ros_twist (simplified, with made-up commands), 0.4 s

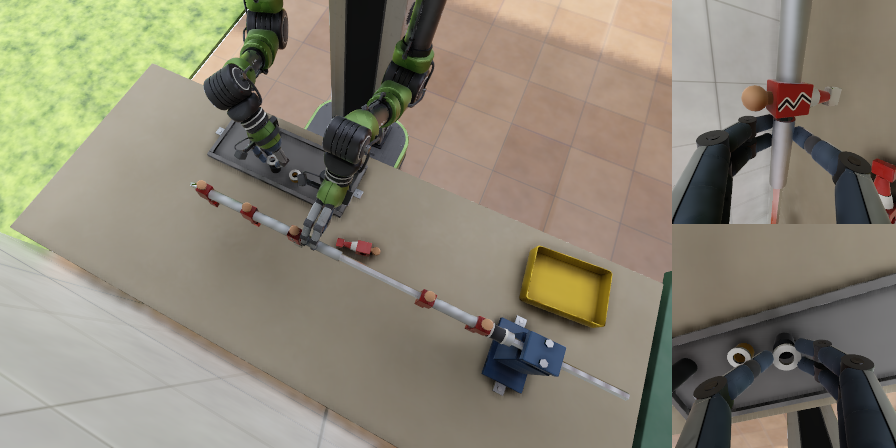R 476 -15 57, -1 0 -100, -18 -98 0, 24, tips 0 -20 145, 12 20 146, -12 21 147. L 645 201 131, 88 0 -47, -47 0 -88, 17, tips 0 16 144, 12 -18 146, -12 -18 146. Base. Camera 838 361 889, -31 -16 -94, -45 89 -1

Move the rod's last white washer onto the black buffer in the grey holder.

right_twist: {linear: {x: 0.000, y: 0.001, z: -0.006}, angular: {x: -0.01, y: -0.01, z: 0.01}}
right_gripper: {position: 0.008}
right_thumb: {thumb_x: 0.000, thumb_y: 0.000, thumb_z: 0.000}
right_index: {index_x: 0.000, index_y: 0.000, index_z: 0.000}
right_middle: {middle_x: 0.000, middle_y: 0.000, middle_z: 0.000}
left_twist: {linear: {x: 0.000, y: 0.000, z: 0.000}, angular: {x: 0.00, y: 0.00, z: 0.00}}
left_gripper: {position: 0.002}
left_thumb: {thumb_x: 0.000, thumb_y: 0.000, thumb_z: 0.000}
left_index: {index_x: 0.000, index_y: 0.000, index_z: 0.000}
left_middle: {middle_x: 0.000, middle_y: 0.000, middle_z: 0.000}
cmd_vel: {linear: {x: 0.000, y: 0.000}, angular: {z: 0.000}}
